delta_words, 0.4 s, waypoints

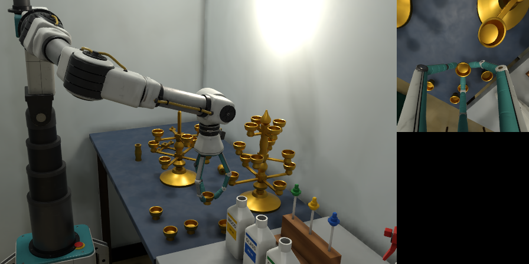R 41 645 1166, 0 100 0, 51 0 -86, 33, tips 0 -22 198, 20 12 198, -20 12 198. Base. Camera 719, 1 35 94, 100 -2 0

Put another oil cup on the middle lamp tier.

R left 110 up 97 away 20 tipaway 0 close 15t500508498i489494496m511493496 B500500500
